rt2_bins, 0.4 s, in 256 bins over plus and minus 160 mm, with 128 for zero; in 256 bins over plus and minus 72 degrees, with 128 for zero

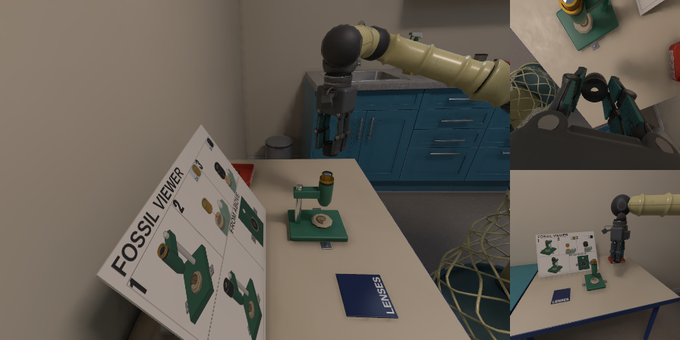R 764 -144 187, 0 1 -100, 54 -84 -1, 39. Camera 1042 437 456, -11 -87 -49, -99 14 -4

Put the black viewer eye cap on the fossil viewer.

0 153 179 149 128 128 137 188
